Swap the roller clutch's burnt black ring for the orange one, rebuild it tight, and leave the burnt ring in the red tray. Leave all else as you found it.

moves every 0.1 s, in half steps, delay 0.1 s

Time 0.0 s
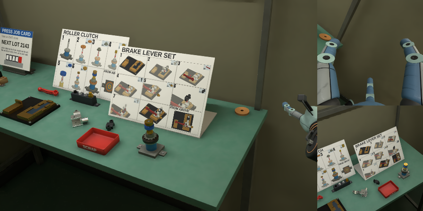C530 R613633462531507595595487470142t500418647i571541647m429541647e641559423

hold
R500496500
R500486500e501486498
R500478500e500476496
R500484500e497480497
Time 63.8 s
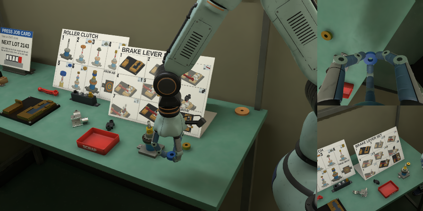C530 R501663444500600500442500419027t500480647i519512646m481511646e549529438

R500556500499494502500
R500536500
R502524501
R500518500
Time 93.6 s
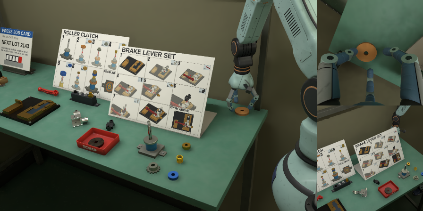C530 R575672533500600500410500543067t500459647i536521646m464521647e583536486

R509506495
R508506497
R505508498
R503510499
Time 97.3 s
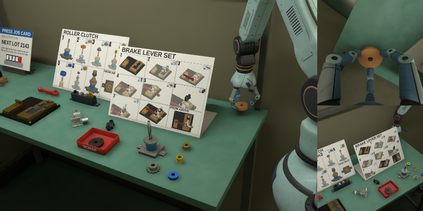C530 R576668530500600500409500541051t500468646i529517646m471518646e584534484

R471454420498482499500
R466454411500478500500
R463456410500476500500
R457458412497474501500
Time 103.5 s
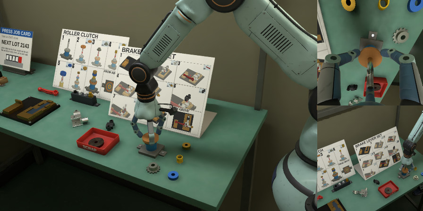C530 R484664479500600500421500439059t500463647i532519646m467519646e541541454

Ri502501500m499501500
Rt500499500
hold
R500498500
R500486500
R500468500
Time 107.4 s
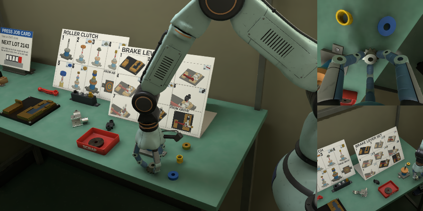C530 R485675454500600500435500424032t500478647i522512647m478513647e536542444

Rt500505500i496497500m504497500
Rt500500499i500500499m504497500
Ri500500499m504497500
Rt500505498i495497498m503498498
Rt500510497i489493496m507496496
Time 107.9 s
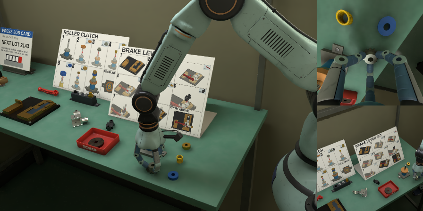C530 R485675454500600500435500424027t500479647i520512647m482510647e536542444

Rt500511496i488492495m508496495
R500496500
R500478500m509495496
R500454500
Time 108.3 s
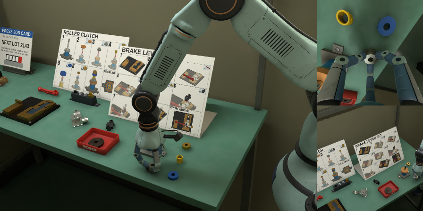C530 R485674454500600500435500424024t500482647i518511647m483511646e536542444

R500428500
R499408502
R499402506t500511496i487491494m510493495
R500404515500504500500t500512495i486490493m511492494
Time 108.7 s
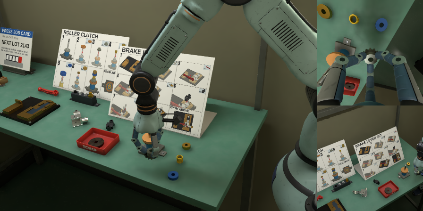C530 R485657455500600500435500424024t500482647i518511647m483511646e544534442

R498420539498510499500m512492494
R495440562498516499500
R493468581501520498500i486489493
R494492588501522498500
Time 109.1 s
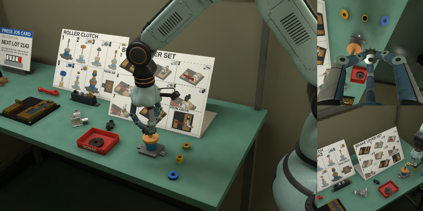C530 R485641465499600500429499430023t500482647i518511647m483510646e552528444

R496504571500518500500
R496506547500512500500
R498502523
R499500506
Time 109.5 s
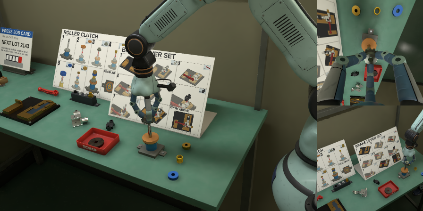C530 R484642478500600499421500439023t500482647i518511647m483510646e551531450

R500500500502500501500
R500500500
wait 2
R502502501
R501504503
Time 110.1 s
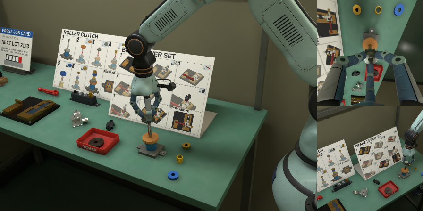C530 R484642479500600500421500439023t500482647i518511647m483510646e550531450

R500506504
R499508502
R500510500
R500510500
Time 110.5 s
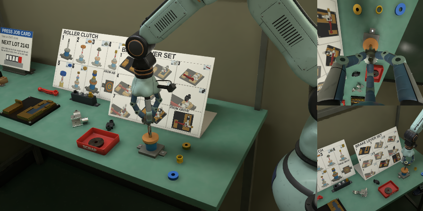C530 R484644479500600500421500439023t500482647i518511647m483510646e550532451

R500510500
R500510500
R500508500
R500508500
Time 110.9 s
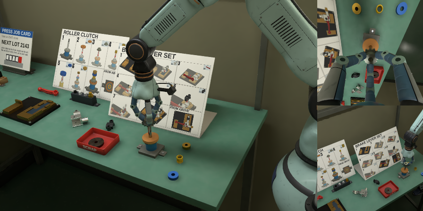C530 R484646479500600500421500439023t500482647i518511647m483510646e549533451

R500510500
R500510500i486488492m511492494
R500510500
R500510500
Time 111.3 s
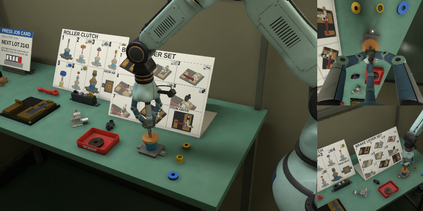C530 R484648479500600500421500439023t500482647i518511647m483510646e548534452

R500508500
hold
hold
R500514500
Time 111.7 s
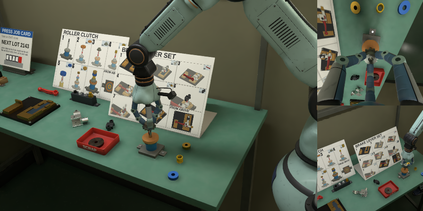C530 R484650479500600500421500439023t500482647i519510647m483510646e547534452

R500530500
R500542500
R500544500
R500534500
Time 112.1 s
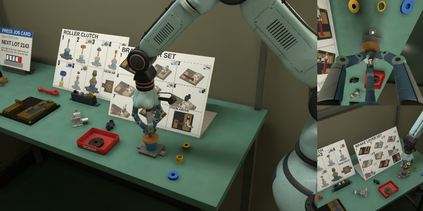C530 R484657479500600500421500439023t500482647i519510647m483510646e544538453

R500520500
hold
hold
R500500500
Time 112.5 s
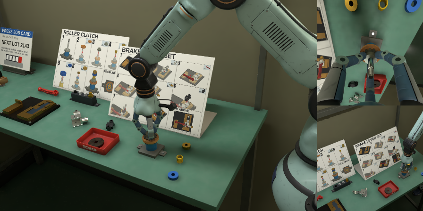C530 R484660479500600500421500439023t500482647i518510647m483510646e543539454

hold
hold
hold
R500500500
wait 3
Rt501512495i486490493m509492495
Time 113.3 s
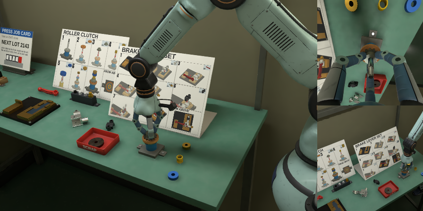C530 R484660479500600500421500439023t500482647i518510647m483510646e543539454

R500502500t500506498i493495497m505496498
R500504500t500499500i501500500m500501500
Rt500498500i502501500m498501500
Rt500496500i504502500m496502500
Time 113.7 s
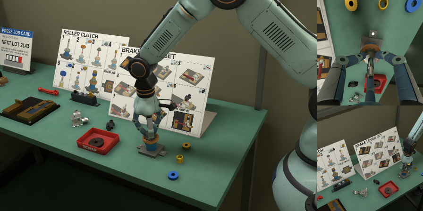C530 R484660479500600500421500439026t500480647i519511647m482511646e543539454

Rt500489500i508505500m491505500
Rt500489499i509505500
Rt500493499i509505500m495503500
Ri502501500
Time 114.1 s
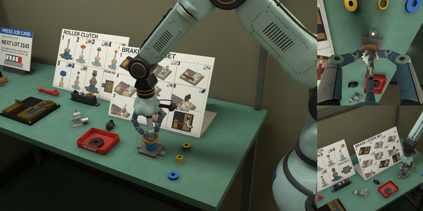C530 R484661479500600500421500439044t500470647i527515647m474515646e543539454

Ri499499500
R500498500t500501500
R500484500i498499500
R500466500
R500444500
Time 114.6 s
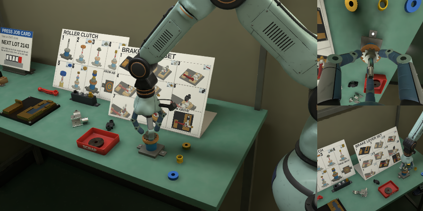C530 R484659479500600500421500439045t500470646i527515647m474515646e543538454

R502424501
R509428495
R523448484500498500500
R541474468498496499500
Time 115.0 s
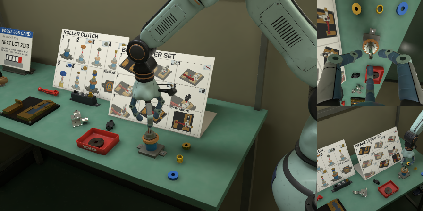C530 R485644478499600500421500439044t500470646i526515647m474515646e552530450

R560496455498492499500
R572512450501492498500
R575522447501492498500
R562544456498494499500
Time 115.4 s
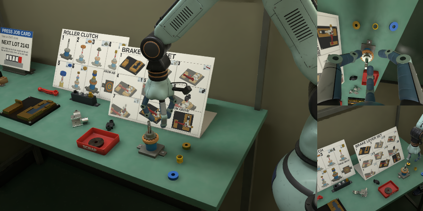C530 R497643470500600500424500435044t500470646i526515647m474515646e559524446

R544568467498494499500
R526584481
R512586492
R506576496
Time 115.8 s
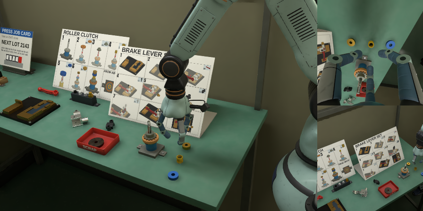C530 R507656462500600500427500432044t500470646i526515647m474515646e558525445

R501554498
R500530500
R500510500
hold
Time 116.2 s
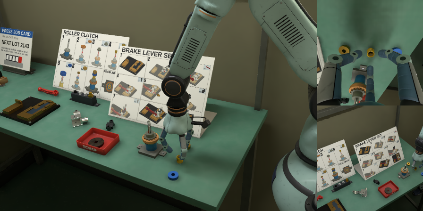C530 R508669462500600500427500432044t500470646i526515647m474515646e550531448

hold
R500502500i499499500
R500514500t500504500i496497500m504498500
R501526498
R500530500t500504500i496498500m504498500
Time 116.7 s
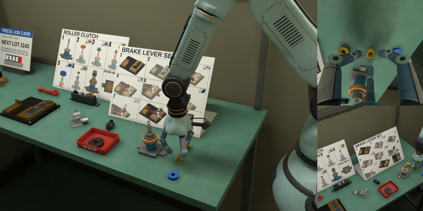C530 R508670462500600500427500432042t500471646i525514647m474515646e549532448

R500526500t500500501i498500500m501499500
R500514500t500501500i497499499m502498499
Rt500502500i499500500m502499500
Ri497498499m502499499
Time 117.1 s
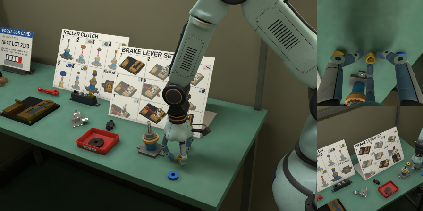C530 R508675462500600500427500432034t500474647i521512646m478513646e545535450

Rt500502499
Rm501499500
Rt500504500i497498500m502499501
Rt500503501i498498501
Rt500503501i498498501m503498501
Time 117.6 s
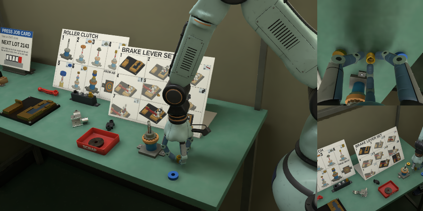C530 R508675462500600500427500432029t500477646i518511646m480512646e545535450

Rt500504500i497498500m504498500
Rt500505500i496498500m504498500
Rt500505500i496498500m505497500
Rt500502500i496498500
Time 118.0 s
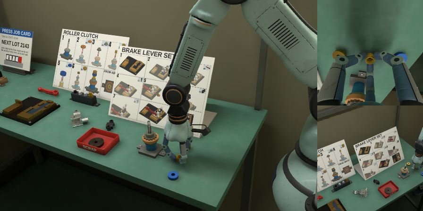C530 R508675462500600500427500432020t500482646i515509646m484510647e545535450

Rt500502498i497498498m503498498
R500502500t500506496i492495495m508495495
Rt500511495i487493492m513493492
Ri487493493m513493493
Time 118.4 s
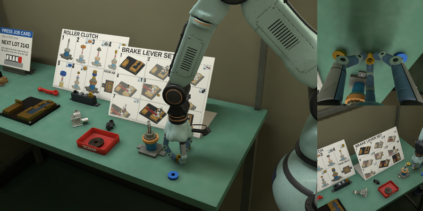C530 R508676462500600500427500432017t500483646i514508646m485508646e545535450

R500496500
R500474500
R500448500
R502420501i488492493
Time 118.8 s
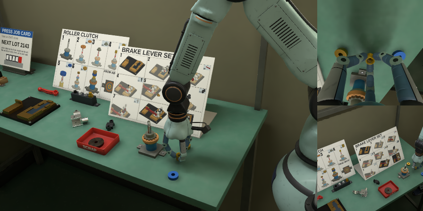C530 R508672462500600500427500432016t500484646i514508646m485509646e547534449

R500402500
R491396505
R480400515500502500500
R456424533500506500500
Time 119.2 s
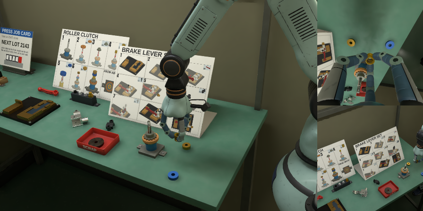C530 R507650463499600500427500432016t500484646i514508646m486509646e560523444

R434452547501508498500
R419482555501508498500
R417500556500508500500
R435506545500508500500
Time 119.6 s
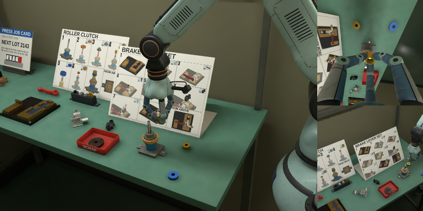C530 R490642474500600500422500437016t500484646i514508646m486509646e555527448

R457504531
R477502516
R491502505
hold
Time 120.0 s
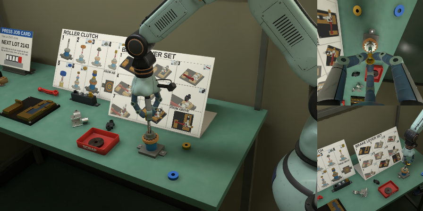C530 R484642479500600500421500439016t500484646i514508646m486509646e550531450

R500500500
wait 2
R500502500
R500506500
R500512500500502500500
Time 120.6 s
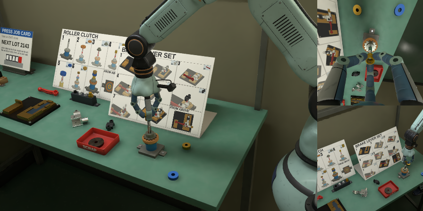C530 R484643479500600500421500439016t500484646i514508646m486509646e550531450

R500516500
R500528500
R500538500
R500542500
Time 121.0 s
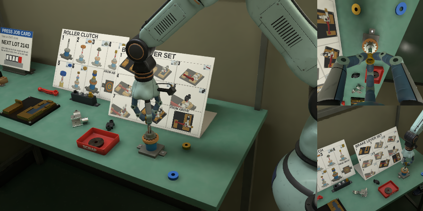C530 R484647479500600500421500439016t500484646i514508646m486509646e549533451

R500540500
R500530500
R500518500
hold
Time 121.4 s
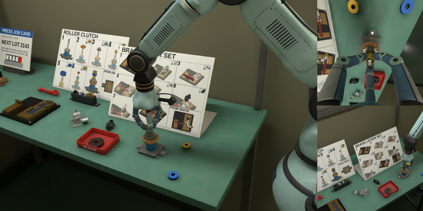C530 R484655479500600500421500439016t500484646i514508646m486509646e545536453

hold
hold
Rt500508496i491494495m509494495
Rt500503499i497498499m503498499
Rt500499500i501501500m499501500
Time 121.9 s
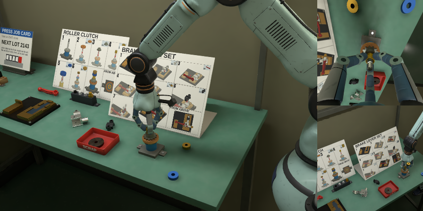C530 R484656479500600500421500439016t500484646i514508646m486509646e545537453

Rt500497500i503502500m497502500
Rt500495500i504502500m496502500
Rt500482500i515509500m485508500
Rt500482500i515509500m486508500
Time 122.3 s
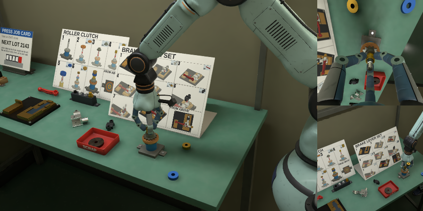C530 R484656479500600500421500439022t500481646i516509646m483510646e545537453

Rt500487500i512507500
Rm495503500
hold
hold
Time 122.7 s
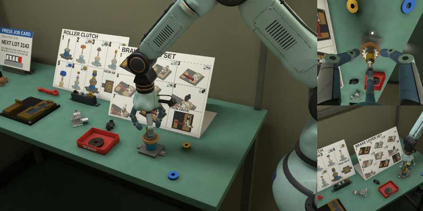C530 R484656479500600500421500439055t500464647i531518646m469518646e545537453

R500498500
R500494500
R500476500
R501454498
R503438493500498500500
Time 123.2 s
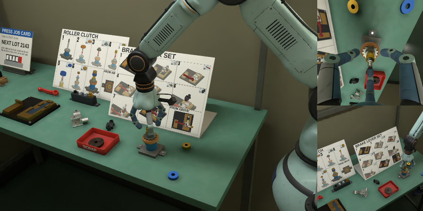C530 R484654479500600500421500439056t500464647i531518646m469518646e546536452

R509438485500494500500
R522460457500488500500
R535486430500482500500
R543500416500478500500
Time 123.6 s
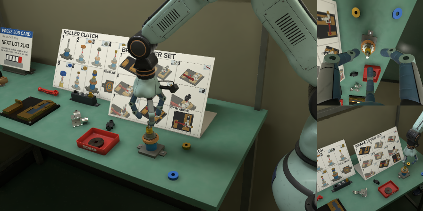C530 R486642474500600500424500436056t500464647i531518646m469518646e553529448

R546506411498478499500
R546516411498478499500
R543530416498478499500
R533556434498482499500
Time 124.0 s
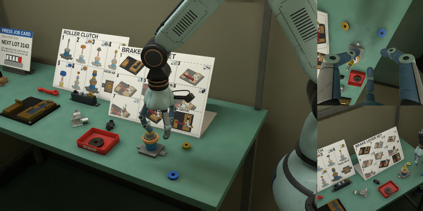C530 R496643455499600501436500424056t500464647i531518646m469518646e559523440

R523582456498488499500
R511596476
R503592493500498500500
R501576498
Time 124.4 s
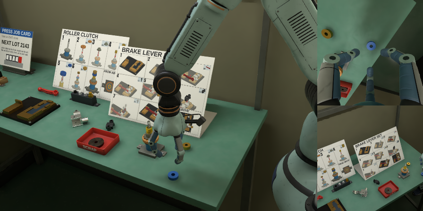C530 R501660444500600500443500418056t500464647i531518646m469518646e552527438

R500550500
R500524500
R500508500
hold
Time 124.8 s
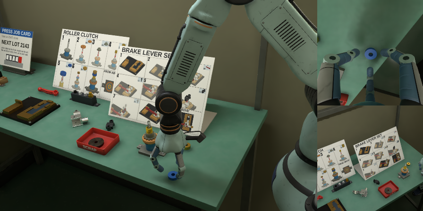C530 R501672444500600500443500417056t500464647i531518646m469518646e544533439

hold
R500510500t500505500i496498500m504498500
R500522500
R500524500t500505500i496498500m504498500
